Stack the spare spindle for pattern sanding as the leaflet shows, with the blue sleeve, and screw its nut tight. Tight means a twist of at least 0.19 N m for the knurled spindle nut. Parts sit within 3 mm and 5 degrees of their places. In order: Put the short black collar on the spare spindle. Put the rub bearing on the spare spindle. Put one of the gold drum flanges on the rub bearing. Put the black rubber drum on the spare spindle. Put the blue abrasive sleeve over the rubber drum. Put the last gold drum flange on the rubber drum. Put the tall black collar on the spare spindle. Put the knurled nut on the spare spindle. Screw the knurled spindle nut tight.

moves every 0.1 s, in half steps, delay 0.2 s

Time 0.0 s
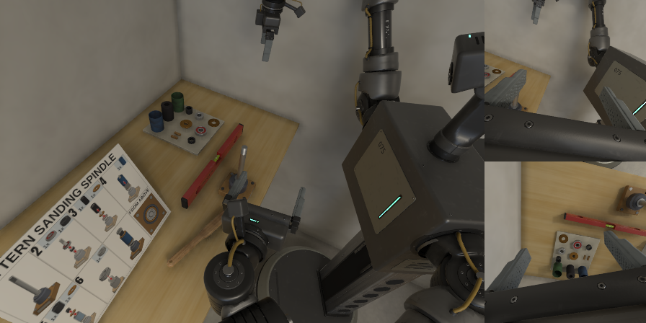C549 R532610468500600500499500400110e597540466 L529608330537507593592486464110e545642231

hold
B500500504
B500500516
B500500533
R497498495 L500500496 B500500548
B500500559
L502500493 B500500568
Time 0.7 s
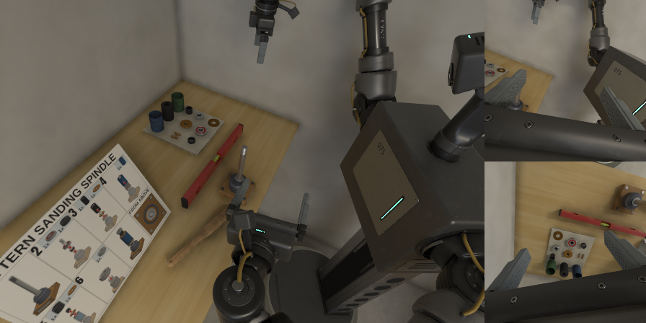C549 R525610462500600500506500400110e592540464 L531608324531507595594485470110e550642227

R501500496 L501500496 B500500572
B500500572
B500500568
R500500502 B500500560
B500500548
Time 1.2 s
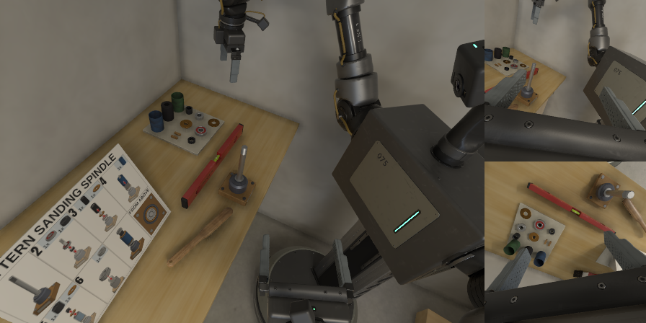C549 R501610430500600500530500405110e566540450 L541608298506507600599485495110e583642210

R500500504 B500500534
B500500518
R500500506 L500500506
R500500508 L498500508
hold
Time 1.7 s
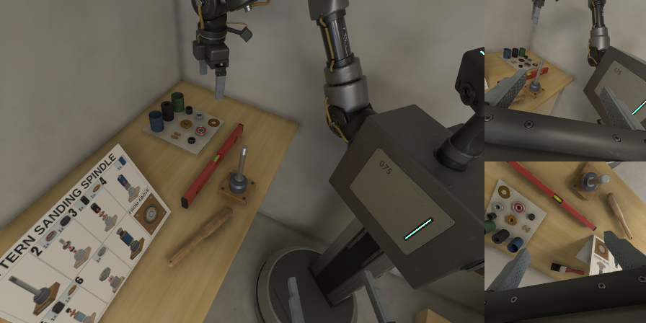C549 R492609411500600500543500410110e551540438 L549608285493507600599486508110e606642203

hold
hold
hold
hold
hold
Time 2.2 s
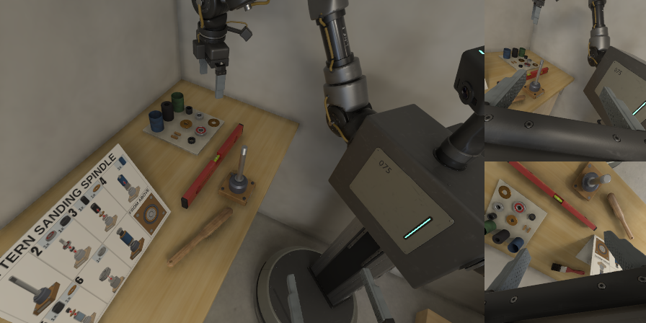C549 R492609412500600500543500410110e551540438 L549608286493507600599486508110e605642203

hold
R498502506500498502500
R496504520502494504500
R491508540502488506500
R487514560504484510500
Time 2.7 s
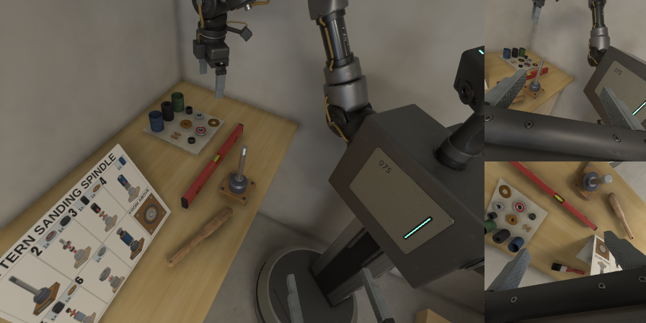C549 R491610413499600500543500410110e551540438 L549608286493507600599485508110e605642203

R483522580506478514500e515522556
R481530596508470516500e517532568
R481540608512464516500e521540574
R483552616516460518500e523548578
R485564616520454516500e523556584
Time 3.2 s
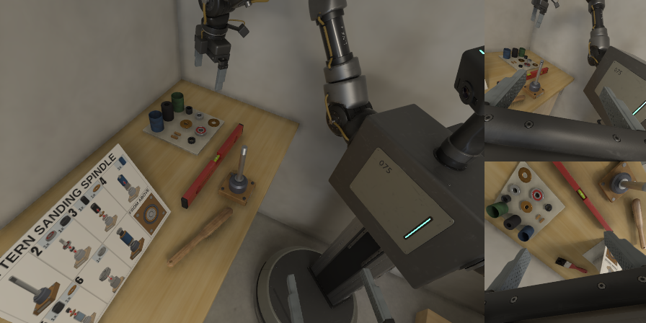C549 R488615431489599504560510420110e554544449 L549608286493507600599485508110e605642203

R487576616524448514500e519568586
R489588608528442512500e517578582
R489600598532438510500e513590580
R489606578536434508500e507596572
R487610556538430504500e499602562
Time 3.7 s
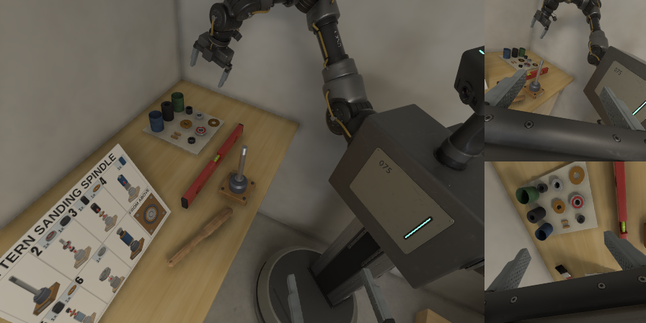C549 R484634460473595513585530457110e560560470 L549608286493507600599486508110e605642203

R484610534540428501500e491606550
R480606512542426501500e485608540
R476598492544426501500e478604530
R474590472544426503500e472600518
R471578458544430503500e470594510
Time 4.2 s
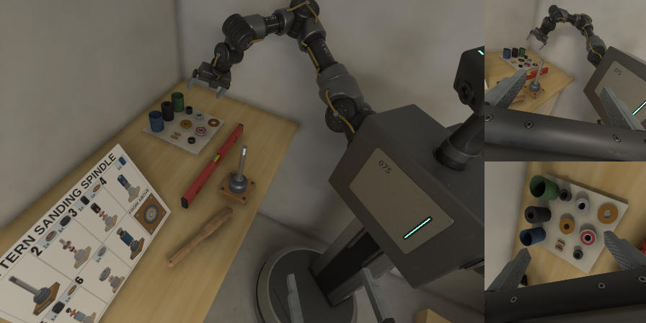C549 R480661470459588523590535525110e559585485 L549608286493507600599486508110e605642203

R471564446542436503500e466584500
R471550440540440504500e460574492
R473538440538446506500e464564490
R475526444534454506500
R481518450528464506500
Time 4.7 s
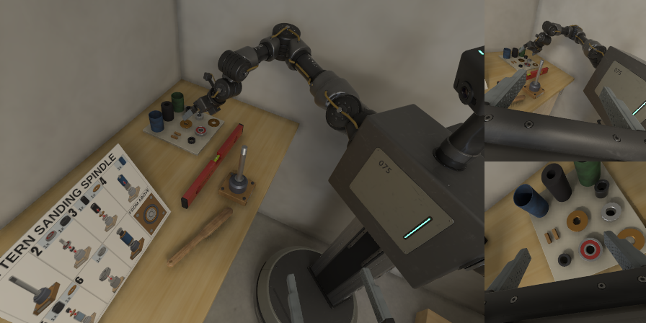C549 R473678458443578525558517580110e551608487 L549608286493507600599485508110e605642203

R485510458520472506500
R490506470514480504500
R494502482508488502500
hold
hold
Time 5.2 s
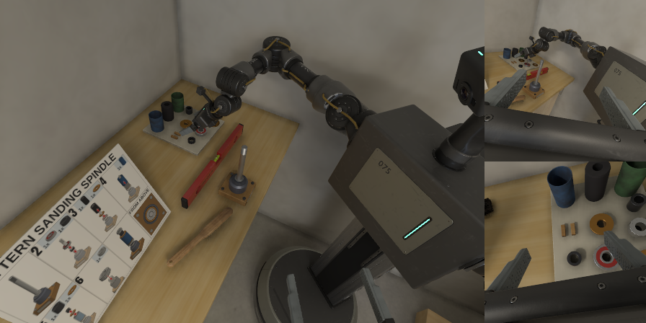C549 R469682448434571523534501594110e545619484 L549608286493507600599486508110e605642203

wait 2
R500500498
R498500496 L500500500 B500500498
R498500494 L498500502 B500500496
R498500496 L496500506500502500500 B500500494
R496500494502498500500 L496500506 B500500492
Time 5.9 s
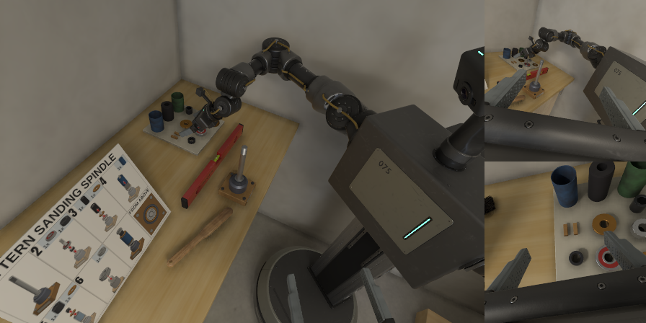C549 R469681447433571523533500594110e545620484 L549608286493507600599486507110e605642203

R494500490 L496500506500502500500 B500500490
R492500484500496500500 L496500506 B500500489
R489500478 L498500504500502500500 B500500488
R487500475500496500500 L498500502 B500500487
R484500471500494500500 L498500502 B500500486
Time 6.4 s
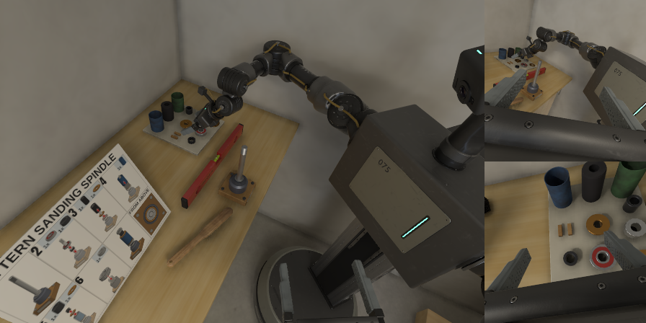C549 R470681450434571524534500594110e547623485 L546608291498507600599485503110e599642205

R482500469500494500500 L498500504 B500500485
R480500467500494500500e472512478 L498498506500502500500 B500500483
R479500464500494500500e470506482 L499498506 B500500482
R476498462500494500500e468500481 L496500504 B500500480
R477502458500494500500e465506478 B500500480
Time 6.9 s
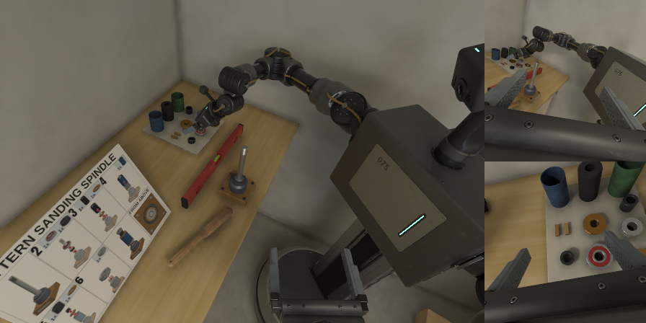C549 R471682451434571525535500594110e548629486 L542608296504507600599485497110e590641208

R474500455500492500500e465506476 L498500502500502500500 B500500479
R473500451500492500500e462506473 L498498502 B500500478
R472498450500492500500e462506476 L499498504 B500500477
R471500450500492500500e460506470 L499500504 B500500477
R469500447500490500500e462508471 B500500476
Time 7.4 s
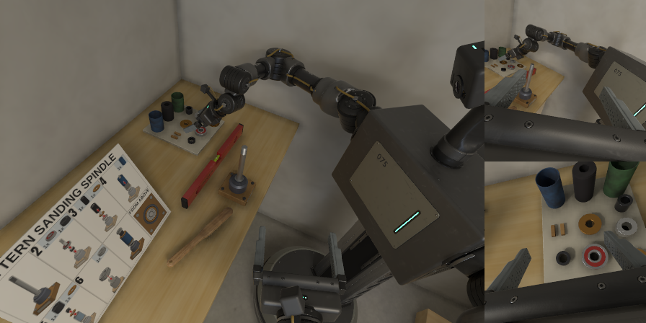C549 R472682453434571526536500593110e550630487 L538608305513507599598485488110e578641213

R468500443500490500500e458510468 B500500475
R467498444500490500500 L500500502 B500500475
R465500443500490500500 B500500475
R464498441501490502500 B500500475
R466500439501490502500 L500500500 B500500474
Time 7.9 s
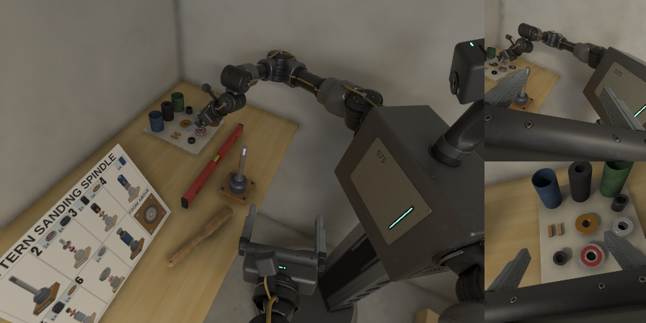C549 R473682455435571526537500593110e551632487 L534608314522507597597485479110e566641219

R467500439500490500500 B500500475
R465498440498490501500 B500500475
R464498440498490501500 B500500476
R463500441500488500500 B500500475
R464500441500488500500 B500500476
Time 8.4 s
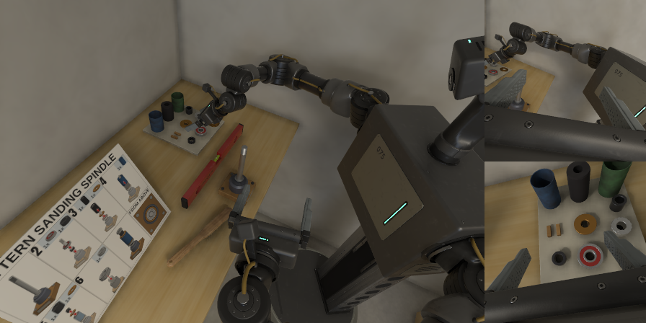C549 R473682455435571527538500593110e553635486 L531608324531507595594485470110e554641226

R466500443500490500500 B500500476
R466498443500490500500 L501500497 B500500477
R467498442500490500500 B500500477
R469500444501490502500 B500500479
R469500446501492502500 L501498497 B500500480
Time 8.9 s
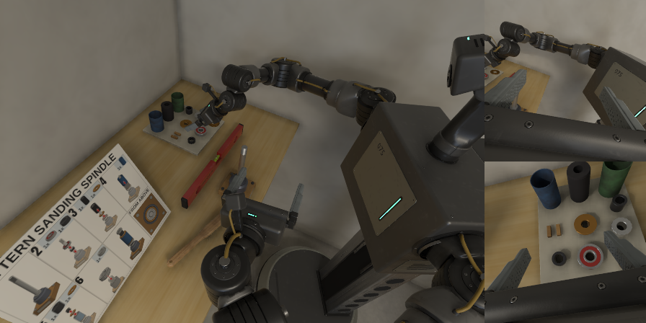C549 R473682455435571526537500593110e556637484 L529608334539507592591485462110e543641234

R469500449500492500500 L500498496 B500500480
R471498450500492500500 L500500496 B500500481
R474500453500492500500 L501500497500498500500 B500500483
R474500455498492501500 L502500496 B500500485
R475500457498492501500 L501500495 B500500485
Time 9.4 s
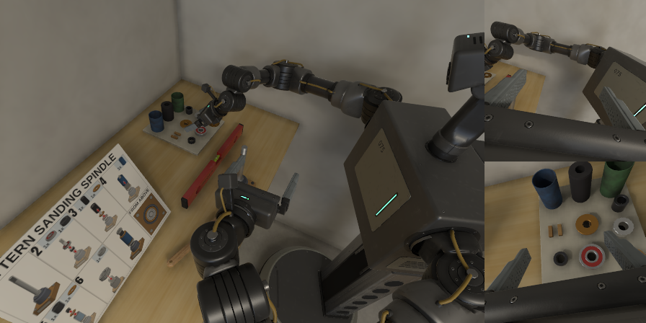C549 R473682454435571527537500593110e557638482 L528608341546507589588485455110e535641241

R477498462500492500500 L501500495 B500500486
R479498466500494500500 L500500496500498500500 B500500488
R481500467500494500500 L501498494 B500500490
R484500468500494500500 L500498493 B500500491
R485498474 L501500494 B500500492
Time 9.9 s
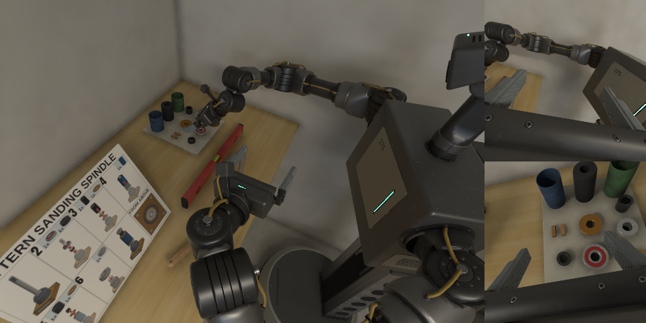C549 R472681453434571525536500593110e559638480 L528609346549507587586485452110e530641245

R487498477500496500500 L501500494500498500500 B500500494
R489500481 L501500494 B500500496
R492500484500496500500 L500500493 B500500497
R494500487 L501500494500498500500
R494500492 L501500494
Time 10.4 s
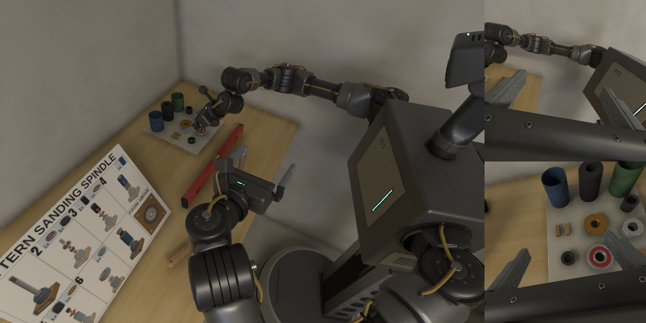C549 R471682451434571525535500594110e558639478 L528608347550507586586485451110e528642246

R494500492 L501500494
hold
hold
hold
hold
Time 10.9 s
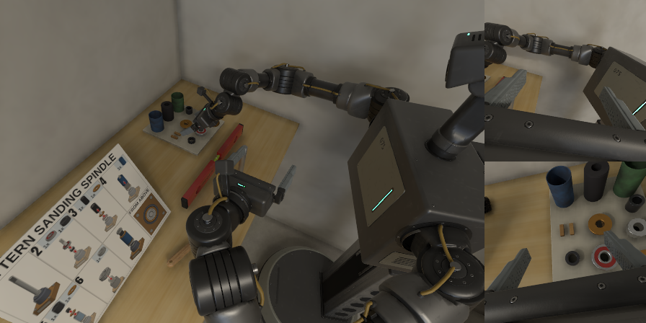C549 R469682449434571524534500594110e557639477 L528608346550507586586485451110e528642245

R500510500500500500460 L499500488
R500520500500500500460 L496500473
R503528501500500500460 L492500450
R503528501500500500460 L491500438
R503530501500498500464 L493498444
R500530500 L497498461
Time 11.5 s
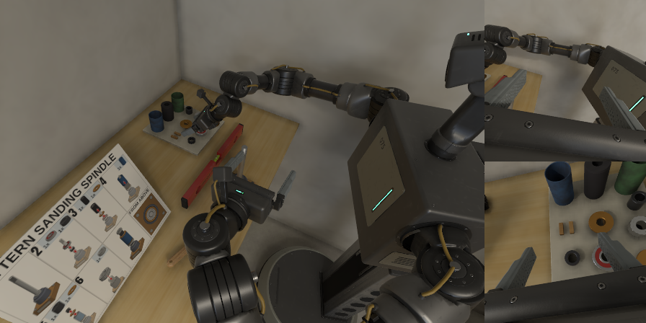C549 R469685449434571524534500594086e558641477 L527609341550507586586485451110e531641241

R501532502 L499500481
R501534502
R500532500 L498500501
R500532500
R500530500
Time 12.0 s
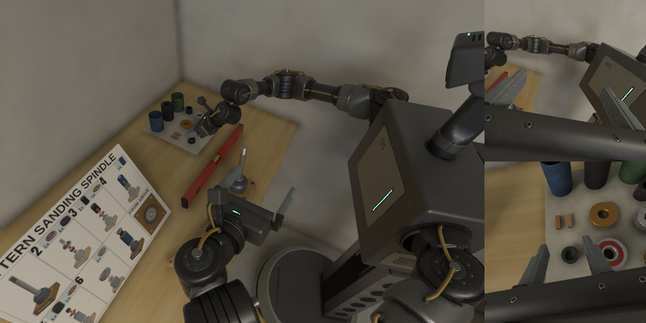C549 R470693449434571524533500594050e560645478 L526608332550507586586485451110e534640235

R501532502501498502500
R503532501
R501526502
R500516500
hold
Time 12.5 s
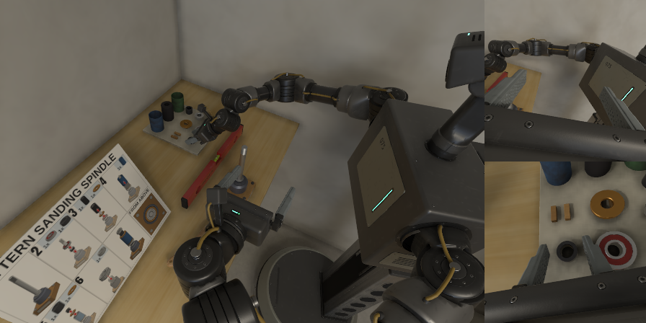C549 R470701449433571523533500595050e562649478 L525608332550507586586485451110e534640235

hold
R502498499500500500466
hold
R500500500
hold
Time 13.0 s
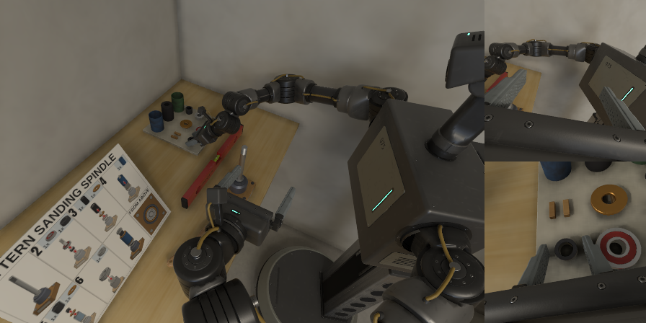C549 R470703449433571523533500595048e563650478 L525608332550507586586485451110e534640235

R500500500
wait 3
R500486500
R501470497500496500500
R503446491500484500500
R510430483500470500500
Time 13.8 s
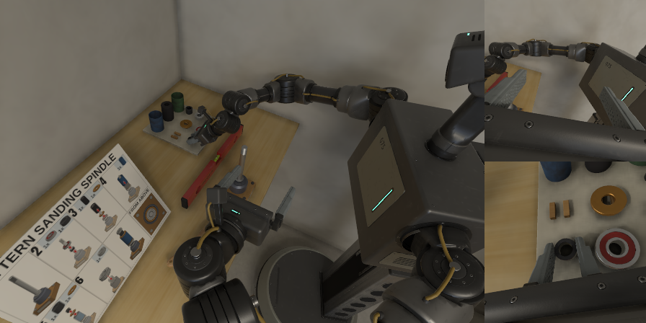C549 R470702449433571523532500595031e563649478 L525608332550507586586485451110e534640235

R523412470500462500500
R534404457499460498500
R541402447499462498500
R545404442499462498500
R546408439500460500500
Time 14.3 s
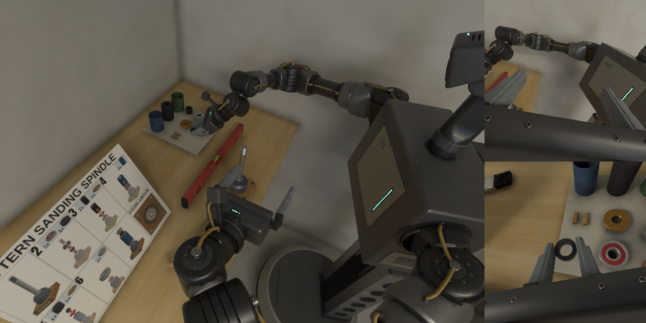C549 R475682442429571504506500600031e565640484 L525608332550507586586485451110e534640235

R547408441500458500500e507430517
R547408441499458498500e507420517
R550408442499458498500e511416519
R554412437499458498500e510430510 Le502500499
R557418434500458500500e510432508
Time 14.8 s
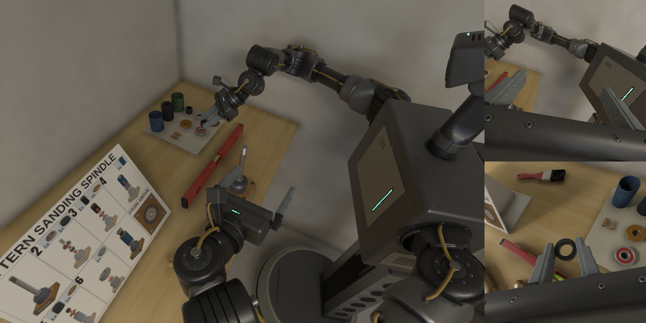C549 R486659427432571480472500596031e567625489 L525608332550507586586485451110e534640235

R561436429500458500500e507446503
R560454432499460498500e504458499
R548474446499468498500e500484500
R533488463499478498500e498492497
R517498479e497502499
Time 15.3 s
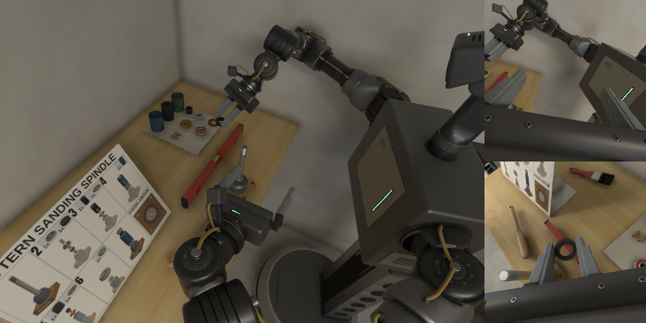C549 R500643411443571458441500581031e569610491 L526608332550507586586485451110e534640235

R507500493500496500500
hold
hold
hold
R511502488
R524506474
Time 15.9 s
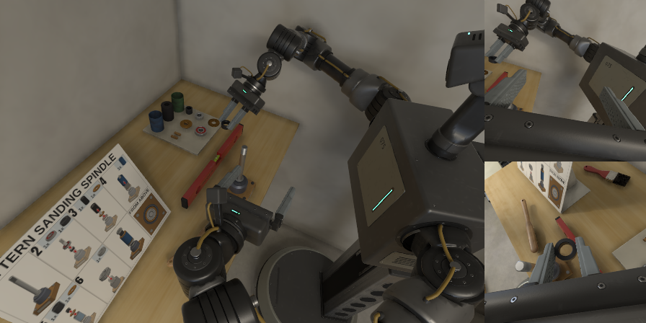C549 R504642408446571454435500576031e568609490 L525608332550507586586485451110e534640235

R539510458
R551512448
R559512440e475478474
R555514445e478462471
R541516460e484466477
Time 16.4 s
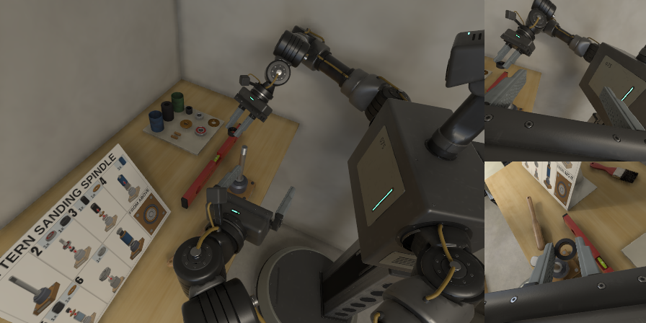C549 R511644400446571454435500576031e565609488 L525608332550507586586485451110e534640235

R523516477e488488486
R510524490
R502534499
R501558502
R500576500
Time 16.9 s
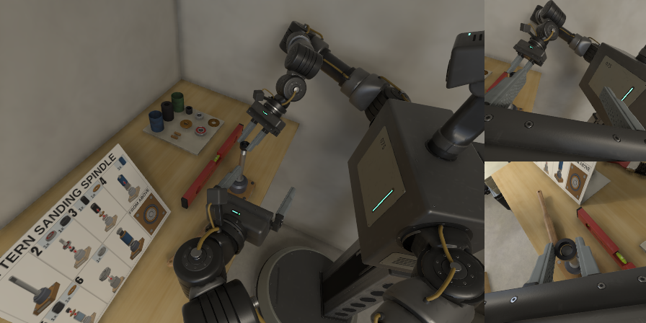C549 R519648391446571455436500576031e561604483 L526608332550507586586485451110e534640235

R502588499
R500594500
R500594500
R500592500
R502578499
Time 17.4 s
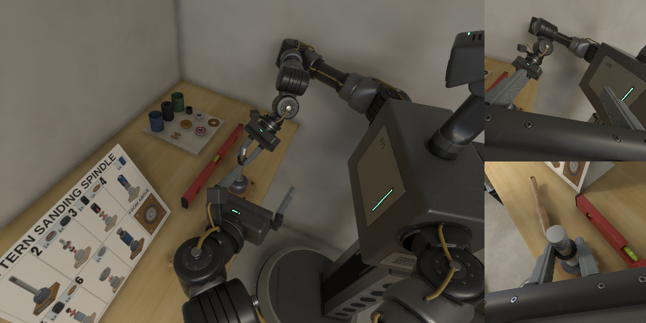C549 R519667391446571454435500576031e561621484 L525608332550507586586485451110e534640235

R503566501
R500544500
R500526500
R500510500
hold
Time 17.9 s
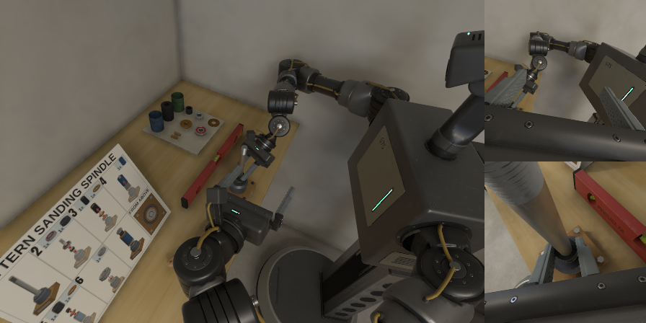C549 R519685391446571454435500576031e565639485 L525608332550507586586485451110e534640235

hold
hold
R500502500500500500515
hold
hold
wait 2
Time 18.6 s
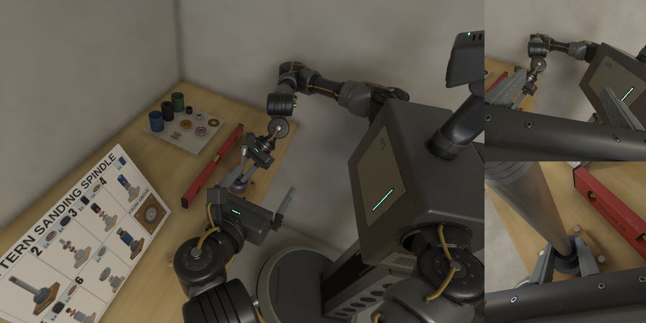C549 R519687391446570454435500576033e566640485 L526608332550507586586485451110e534640235

hold
R505494507500504500500
R511488516500510500500
R514482531500518500500
R515478550500528500500
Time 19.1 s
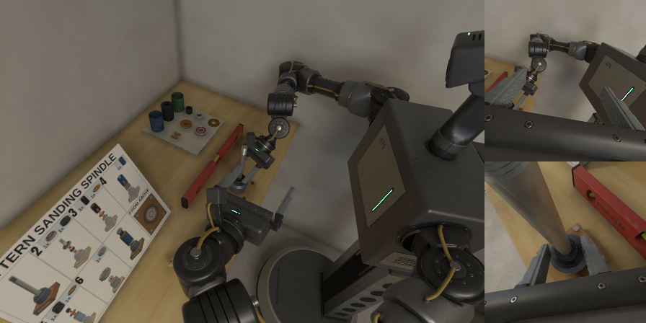C549 R520686392445571455437500577046e566640485 L525608332550507586586485451110e534640235

R501482562500536500500
R483492567500540500500
R464504568500542500500
R453510566502542499500e487470495
R449512567502540499500e487466495
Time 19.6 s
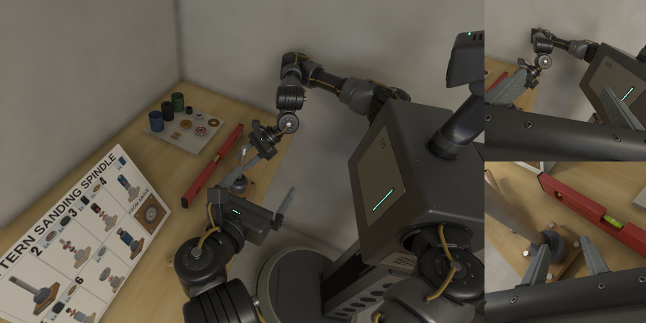C549 R519683406435570471460500592046e566632488 L526608332550507586586485451110e534640235

R447512568500542500500e484464491
R451514567500542500500e481464486
R450510566500540500500e480460485
R450512568502540499500e478460481
R448514572502542499500e478472481
